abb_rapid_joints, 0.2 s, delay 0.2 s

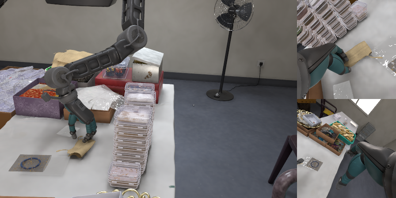R joints 49 19 -38 101 22 -98 39, 606 -106 366, 0 0 -100, 100 0 0, 96, tips 15 -12 123, 21 106 124, 4 106 125, -13 107 122. L joints 35 9 -53 64 13 -96 127, 537 129 22, -1 -21 -98, -7 -97 21, 22, tips 17 -37 125, 21 -74 125, 4 -73 125, -12 -74 122. Torso joints 441. Camera 1330 423 565, -90 -5 -43, -8 100 4
T_ROB_R: MoveAbsJ [48.7,18.9,-37.8,100.9,22.3,-98.1,39.5], vmax, fine, tool0;
T_ROB_R: g_MoveTo 96.0;
T_ROB_R: Set_thumb [14.9,-12.0,123.1];
T_ROB_R: Set_index [21.1,105.6,124.2];
T_ROB_R: Set_middle [3.9,106.3,125.3];
T_ROB_R: Set_ring [-12.6,106.7,121.6];
T_ROB_L: MoveAbsJ [35.0,9.5,-52.9,64.0,12.8,-96.4,126.6], vmax, fine, tool0;
T_ROB_L: g_MoveTo 22.0;
T_ROB_L: Set_thumb [16.6,-36.6,124.8];
T_ROB_L: Set_index [21.3,-73.7,124.8];
T_ROB_L: Set_middle [3.9,-73.5,125.5];
T_ROB_L: Set_ring [-12.2,-73.6,121.5];
Set_torso [440.9];

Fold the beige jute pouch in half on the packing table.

T_ROB_L: MoveAbsJ [35.3,9.9,-52.5,66.1,13.0,-98.8,126.2], vmax, fine, tool0;
T_ROB_L: Set_thumb [16.6,-36.3,125.2];
T_ROB_L: Set_index [21.3,-73.9,124.9];
T_ROB_L: Set_middle [3.9,-73.7,125.5];
